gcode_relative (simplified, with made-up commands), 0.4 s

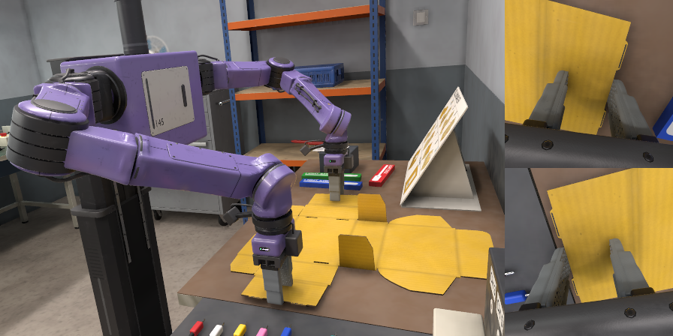R 479 -255 22, 0 5 -100, 0 100 5, 46. L 479 251 21, 0 -6 -100, 0 100 -6, 46. Base. Camera 730 -882 443, -39 88 -27, 92 38 -9

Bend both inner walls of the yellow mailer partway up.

T1 G91 G1 X0.0 Y10.9 Z26.7 A0.7 B-0.1 C-0.1 S43.9
T2 G91 G1 X0.2 Y-10.8 Z26.5 A-0.6 B-0.2 C0.0 S43.8
